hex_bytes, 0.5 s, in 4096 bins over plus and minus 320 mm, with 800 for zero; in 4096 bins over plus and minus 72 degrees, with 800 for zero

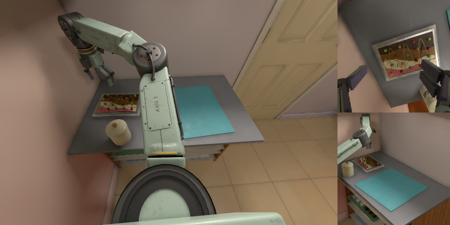R -348 385 531, -1 100 0, 96 1 -28, 112. Base. Camera 540, 0 77 64, 100 0 0

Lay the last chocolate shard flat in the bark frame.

7F88177FF800800800008800800800
